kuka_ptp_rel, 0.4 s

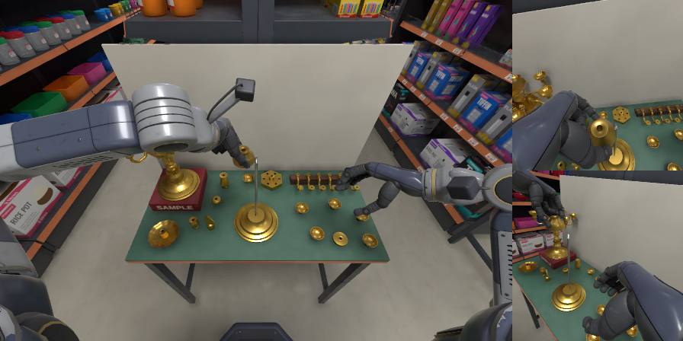R joints 82 48 -54 118 92 -89 7, 381 -213 292, -6 53 -85, 90 39 18, 49, tips 15 15 124, 21 79 126, 4 79 125, -12 80 122, -27 82 109. L joints 38 103 -74 116 70 -78 107, 462 31 353, 10 -46 -88, -97 -26 3, 28, tips 15 -17 124, 14 -75 125, 6 -45 63, -11 -43 56, -22 -42 51. Torso joints 592. Base. Head 0 47. Camera 112 0 673, 68 0 -73, 0 -100 0

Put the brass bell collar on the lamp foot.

R: PTP_REL {A1 0.12, A2 -0.05, A3 0.01, A4 0.31, A5 0.02, A6 -0.04, A7 0.15}
R: GRIP(49.7)
L: PTP_REL {A1 -5.63, A2 -0.83, A3 -2.76, A4 -5.83, A5 -1.31, A6 0.82, A7 -0.26}
L: GRIP(13.2)
